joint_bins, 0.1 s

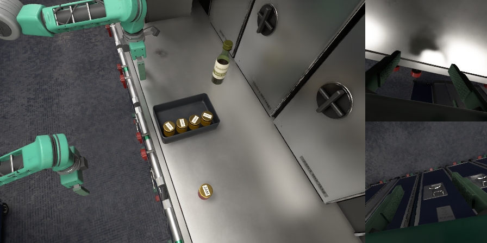R joints 9 -45 90 73 106 164 97, 373 -297 973, 0 0 -100, 0 100 0, 104. L joints -18 96 -13 20 47 -130 65, 666 15 1123, 1 0 -100, 0 -100 0, 104. Torso joints 611. Base. Camera 583 -596 1755, 22 45 -87, 94 -33 7

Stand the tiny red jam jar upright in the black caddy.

128 128 128 128 128 128 128 255 128 128 128 128 128 128 128 255 128 128 128 128
